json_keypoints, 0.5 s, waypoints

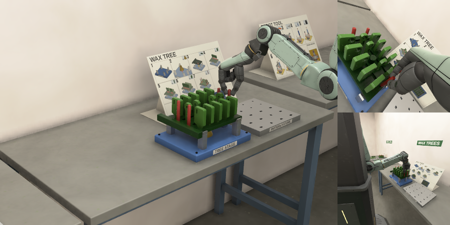R 300 -457 165, 2 -2 -100, 76 -65 3, 0, tips 19 41 148, 22 68 150, 8 54 76, -13 51 68. Base. Camera 1071 1332 863, -26 -89 -38, -96 28 2
{"arm": {"points": [298.0, -455.1, 284.5, 292.7, -450.4, 164.3, 308.2, -463.5, 164.8], "thumb": [19.5, 41.4, 148.2], "index": [21.8, 67.6, 149.7], "middle": [8.4, 53.9, 75.9], "ring": [-13.3, 51.3, 67.7]}, "base": [0.0, 0.0, 0.000]}

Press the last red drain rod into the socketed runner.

{"arm": {"points": [297.8, -455.1, 278.5, 292.6, -450.6, 158.3, 307.9, -463.5, 158.8], "thumb": [20.9, 51.8, 145.0], "index": [23.2, 57.8, 146.2], "middle": [8.3, 54.0, 76.0], "ring": [-13.3, 50.5, 68.1]}, "base": [-0.2, 0.1, 0.000]}
